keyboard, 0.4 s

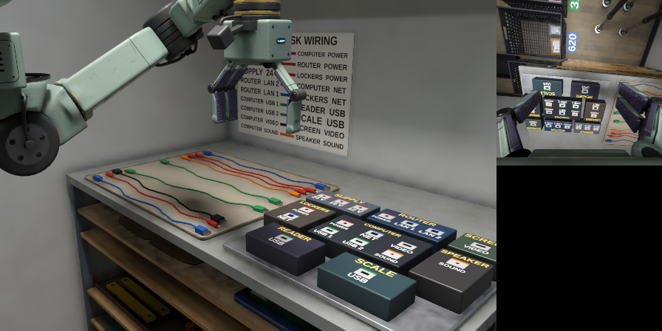R 12 133 658, 0 100 0, -74 0 67, 118. Base. Camera 1207, 0 28 96, 100 1 0

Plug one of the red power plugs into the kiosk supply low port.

> d9 w31 q16 x5
